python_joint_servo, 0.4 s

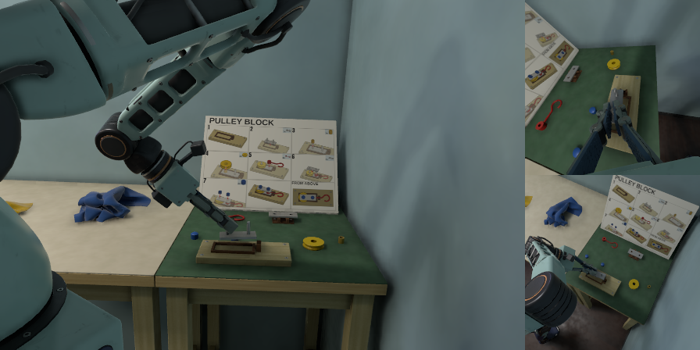R joints 15 64 61 124 -113 89 -35, 514 114 74, 59 -41 -69, -57 -82 0, 6. Torso joints 410. Base. Camera -37 -305 364, 83 50 -25, 53 -85 4
arm.servo_j([0.261, 1.124, 1.065, 2.158, -1.974, 1.547, -0.615])
arm.gripper.move(0.006)
torso.move(0.410)
base.move(0.000, 0.000, 0.000)

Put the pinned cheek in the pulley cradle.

arm.servo_j([0.208, 1.160, 1.046, 2.114, -1.927, 1.589, -0.561])
arm.gripper.move(0.004)
